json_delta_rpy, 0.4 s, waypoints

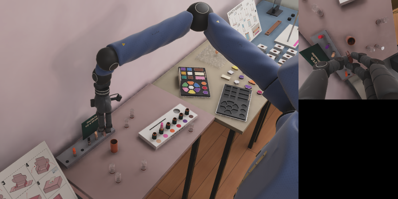R 797 73 144, -8 15 -99, -81 57 15, 0, tips 0 -10 176, 15 15 179, -15 0 174. Camera 105 819 1211, 39 -64 -66, -83 -56 4

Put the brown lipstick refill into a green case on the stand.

{"arm": {"position": {"x": -66.4, "y": -136.2, "z": -2.9}, "rotation": {"roll": -0.4, "pitch": 1.0, "yaw": 8.4}, "thumb": {"thumb_x": 0.0, "thumb_y": 21.5, "thumb_z": -11.5}, "index": {"index_x": 0.0, "index_y": -26.0, "index_z": -12.0}, "middle": {"middle_x": 0.0, "middle_y": -8.7, "middle_z": -4.4}}}
